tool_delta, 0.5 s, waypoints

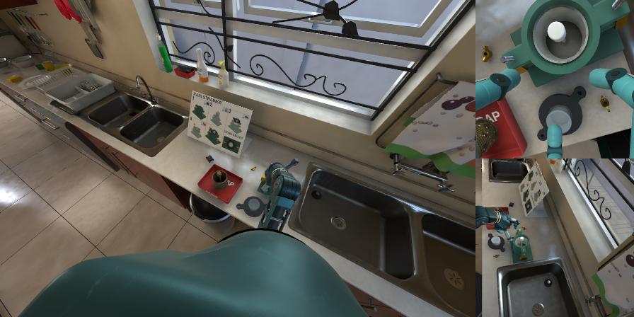R 165 638 346, 11 96 26, 11 25 -96, 82, tips 0 -49 152, 43 25 152, -42 24 152. Base. Camera 799, 0 80 60, 100 0 0

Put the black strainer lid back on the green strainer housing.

R400562567476478452501t500500500i500500500m500500500 B500500500
